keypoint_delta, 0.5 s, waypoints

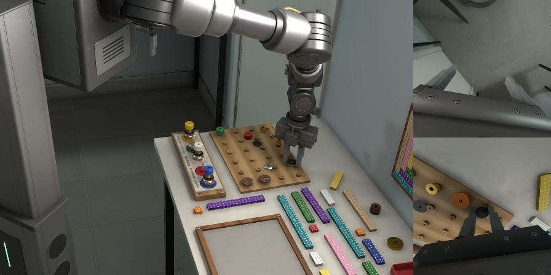R 283 981 1320, 0 100 -1, 88 0 -48, 28. L -201 840 1739, 0 100 0, -88 0 48, 110. Camera 1010, 2 57 82, 100 -3 0

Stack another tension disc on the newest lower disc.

R495477501525500486475500513 L500500500
